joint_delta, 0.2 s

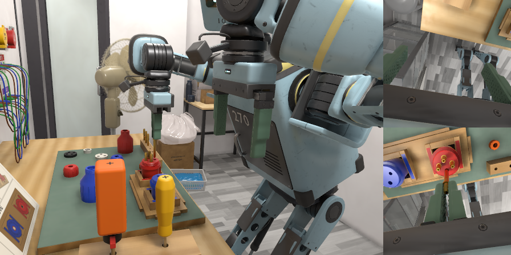R joints 129 17 -92 108 -77 88 -90, 405 -13 167, 0 0 -100, 0 -100 0, 6. L joints 135 71 -81 124 -67 109 -123, 360 332 256, -1 0 -100, 0 -100 0, 110. Torso joints 421. Base. Camera 593 705 383, -37 -90 -25, -93 37 5

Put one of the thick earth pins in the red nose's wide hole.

R494502495504492495502494
